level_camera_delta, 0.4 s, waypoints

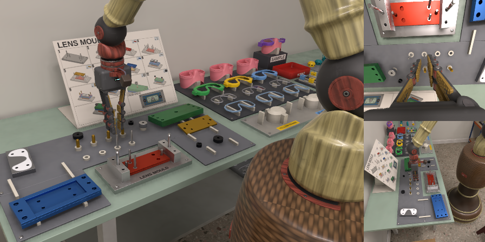R -176 491 916, 0 100 0, -80 0 -60, 18. Base. Camera 573, 2 46 89, 100 -4 0

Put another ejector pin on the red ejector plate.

R500530499 B500500500
